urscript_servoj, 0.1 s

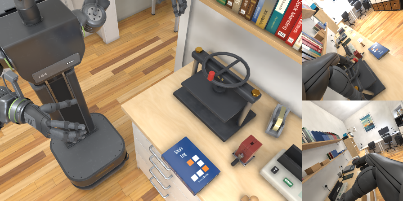R joints 61 40 -28 125 -130 63 -78, 518 -72 485, 30 92 -26, 95 -26 19, 81, tips 13 -10 103, 18 89 104, 3 90 105, -11 90 102, -24 88 86. L joints 49 135 -19 117 130 -70 8, 301 409 467, 0 0 -100, -100 0 0, 81, tips 13 10 103, 18 -89 104, 3 -90 105, -11 -90 102, -24 -88 86. Torso joints 761. Camera 884 -134 991, -46 37 -81, 62 78 0
servoj([1.0718, 0.6998, -0.4863, 2.1886, -2.2760, 1.0918, -1.3663]) # right
rq_move(0) # right
set_thumb([0.013, -0.010, 0.103]) # right
set_index([0.018, 0.089, 0.104]) # right
set_middle([0.003, 0.090, 0.105]) # right
set_ring([-0.011, 0.090, 0.102]) # right
set_little([-0.024, 0.088, 0.086]) # right
servoj([0.8602, 2.3519, -0.3283, 2.0458, 2.2624, -1.2297, 0.1315]) # left
rq_move(0) # left
set_thumb([0.013, 0.010, 0.103]) # left
set_index([0.018, -0.089, 0.104]) # left
set_middle([0.003, -0.090, 0.105]) # left
set_ring([-0.011, -0.090, 0.102]) # left
set_little([-0.024, -0.088, 0.086]) # left
set_torso([0.761])

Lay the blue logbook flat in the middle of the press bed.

servoj([1.0698, 0.6994, -0.4877, 2.1885, -2.2783, 1.0914, -1.3660]) # right
servoj([0.8605, 2.3505, -0.3315, 2.0473, 2.2608, -1.2277, 0.1312]) # left
